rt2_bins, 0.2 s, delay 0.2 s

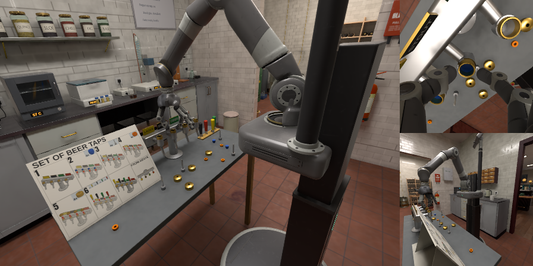R 575 141 1023, 0 0 -100, -72 -70 0, 30, tips 0 -27 176, 30 106 171, 0 26 178, -30 106 171. Base. Camera -190 668 1392, 66 -62 -42, -70 -71 -6

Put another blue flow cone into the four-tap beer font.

0 124 122 132 128 128 128 201 128 128 128 128 130 126 128 128 128 128 130 126 128 128 128
